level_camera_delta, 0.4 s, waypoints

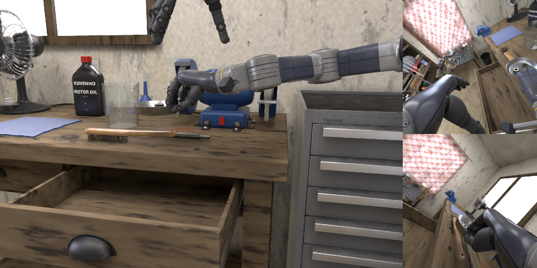R -68 141 817, -55 78 31, -72 -63 30, 0, tips 15 43 123, 20 55 125, 3 53 125, -12 57 121, -27 52 110. L -18 -20 621, 0 100 9, 100 0 0, 96, tips 15 12 123, 21 -106 124, 4 -106 125, -13 -107 122, -28 -104 102. Camera 1134, 0 25 97, 100 0 0

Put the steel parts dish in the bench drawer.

R439528438500485501500t501532483i500475487m502489494r500499499l499501500 L500500500500500500500
